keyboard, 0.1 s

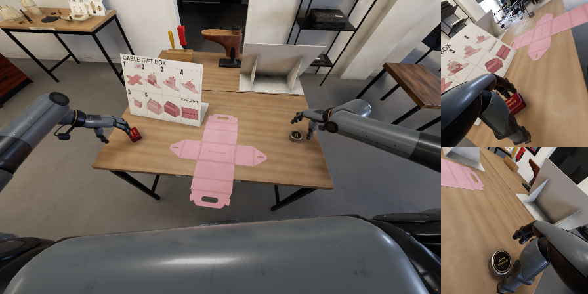R 388 548 448, 1 100 0, -35 0 94, 89, tips 17 -6 124, 28 99 125, 6 100 125, -17 100 121. L -476 546 403, 0 100 0, -83 0 -56, 80, tips 17 2 124, 28 -95 124, 6 -95 125, -17 -95 121. Base. Head -4 58. Camera 628, 0 85 53, 100 0 0

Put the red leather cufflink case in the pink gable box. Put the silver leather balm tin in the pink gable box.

R> x1 L> d8 f3 w14 q1 x1
